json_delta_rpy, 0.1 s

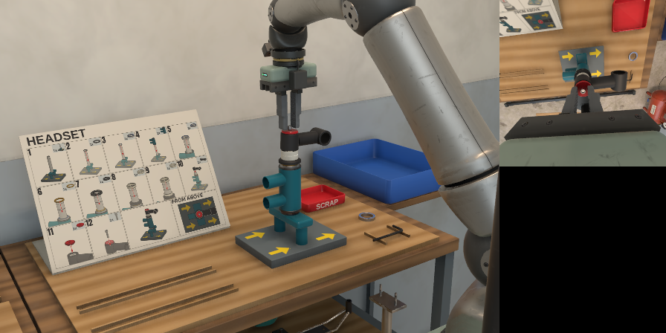R 589 -26 291, 0 0 -100, -2 -100 0, 19. Camera -395 664 581, 82 -49 -30, -52 -85 -3

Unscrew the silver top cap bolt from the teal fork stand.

{"arm": {"position": {"x": 0.0, "y": 0.3, "z": 0.0}}}
